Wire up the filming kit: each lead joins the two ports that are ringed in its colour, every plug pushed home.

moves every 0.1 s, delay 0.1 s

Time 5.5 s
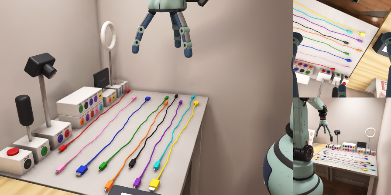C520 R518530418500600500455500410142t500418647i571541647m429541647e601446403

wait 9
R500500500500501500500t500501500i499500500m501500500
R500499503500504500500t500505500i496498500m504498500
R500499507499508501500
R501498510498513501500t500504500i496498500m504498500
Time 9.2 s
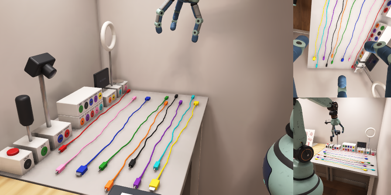C520 R526523455477596516420472553100t500428647i544526647m456526647e609445395

R507497513502518502500i496498500m504498500
R508497513502519502500i496497500m504498500
R507497512503518502500i496497499m504497499
R505498509502514502500i496497497m504497497
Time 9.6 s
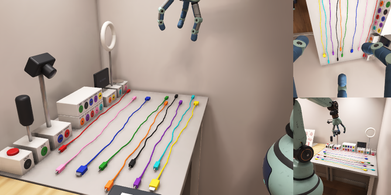C520 R529521461479595524439468572094t500428647i540523647m460523647e610445394

R503499506501509501500i495498496m504497496
R502499503501505500500i495498494m505497494
Ri496498494m504498494
R500500500i497498494m504498494
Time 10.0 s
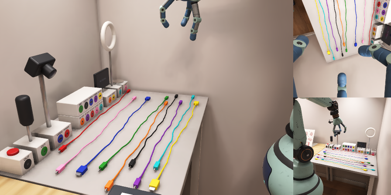C520 R530521463481594529448466579084t500428647i533520641m466519641e610445394

Ri496498494m504498494
Ri496497494m504498494
Ri496497496m504498496
Ri496497498m504498498
Ri496498499m504498499
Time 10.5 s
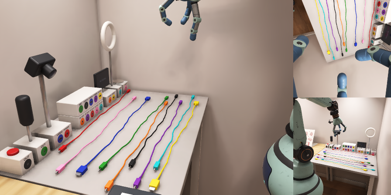C520 R530521464481594529448466578075t500428647i528516633m472516633e610445394

Ri495497500m505497500
Ri495498500m505497500 B501497502
Ri495498500m504497500 B503491505
Ri495497500m505497500 B505483509
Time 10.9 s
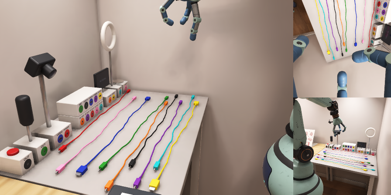C520 R530521463481594529448466578067t500429647i523513633m477513633e610445394

Ri495497500m505497500 B506477513
Ri496497500m505498500 B507473516
Ri495497500m505497500 B509469517
Ri495497500m505497500 B510467518
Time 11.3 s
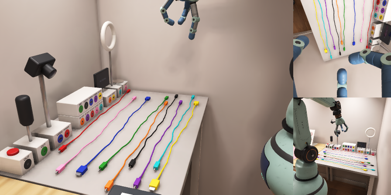C520 R530521470480594528445466576058t500429647i517510633m482510633e612445403

Ri495497500m505497500 B510466519
Rt500499500i495497500m505497500 B510467519
Rt500498500i495497500m505497500 B509468518
Rt500497500i495497500m505497500 B508472516
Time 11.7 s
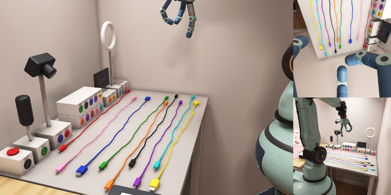C520 R529521481479594527441466573050t500428647i512507633m488507633e614445419

Rt500497500i495497500m505497500 B507476514
Rt500497499i495497499m505497499 B506481511
Rt500502501i496498497m504498497 B504487507
Rt500498500i498499499m502499499 B501494503
